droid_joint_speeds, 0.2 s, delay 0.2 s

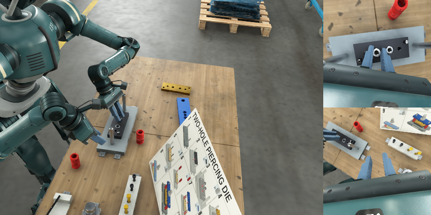R joints 52 52 -28 109 -96 92 -12, 484 -231 215, 31 44 -84, 82 -58 0, 26. L joints 62 23 -79 119 -139 97 80, 415 26 61, 44 -5 -90, -11 -99 0, 19. Torso joints 377. Base. Camera 876 -784 925, -24 71 -66, 93 37 6

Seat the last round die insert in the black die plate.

[0.00, 0.00, 0.00, 0.00, 0.00, 0.00, 0.00, 0.76, -0.02, 0.01, -0.02, 0.00, -0.03, -0.02, 0.01, 1.00, 0.000, 0.000, 0.000, 0.00]
